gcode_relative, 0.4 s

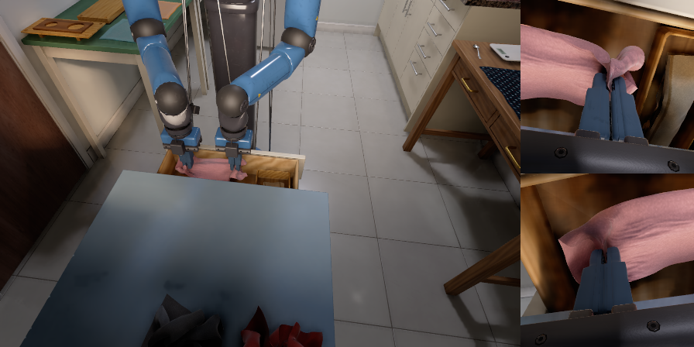R 356 -61 109, 0 1 -100, 0 100 1, 3. L 346 80 110, 0 0 -100, -1 100 0, 6. Base. Camera 892 199 727, -65 -5 -76, -11 99 3

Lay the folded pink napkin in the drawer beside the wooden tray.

T1 G91 G1 X0.0 Y1.1 Z-26.0 A0.0 B0.0 C0.0 S3.4
T2 G91 G1 X0.3 Y-0.1 Z-26.4 A0.0 B0.0 C0.0 S4.8
